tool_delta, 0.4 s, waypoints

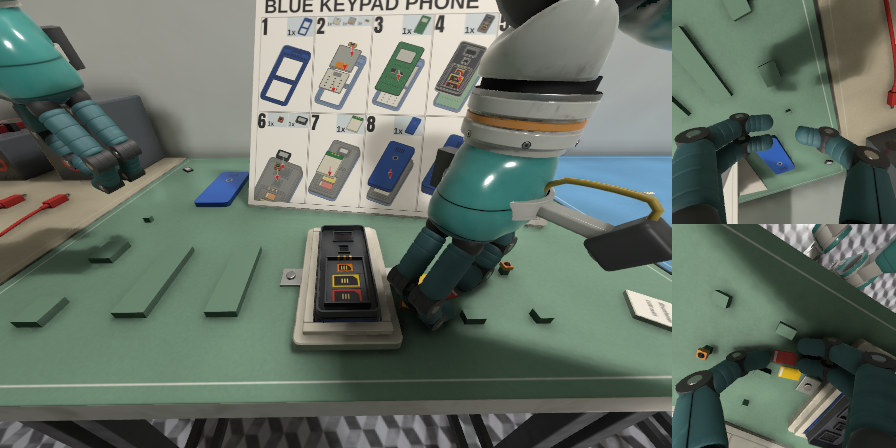R 108 189 152, 0 100 0, -86 0 -52, 27, tips 0 -22 129, 12 21 130, -12 21 130. L -259 112 254, -1 98 19, -90 -9 42, 21, tips 0 20 129, 12 -18 131, -12 -18 130. Base. Head 17 34. Camera 188, 0 56 83, 100 0 0

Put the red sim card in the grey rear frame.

R500500502500500500492t500504499i500494499m500494499 L500500500500500500501t500500500i500500500m500500500 B500500500
